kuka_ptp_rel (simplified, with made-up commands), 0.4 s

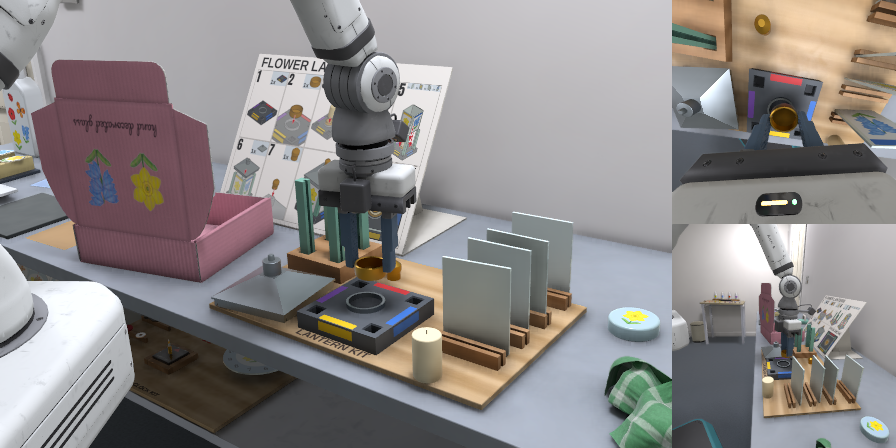R joints 39 41 112 0 27 -23, 439 -311 96, 0 0 -100, -28 -96 0, 39. Torso joints 518. Base. Camera -460 -426 488, 92 16 -35, 15 -99 -6

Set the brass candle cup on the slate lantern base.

PTP_REL {A1 -0.25, A2 2.18, A3 0.87, A4 0.02, A5 -3.09, A6 0.22}
GRIP(0.3)
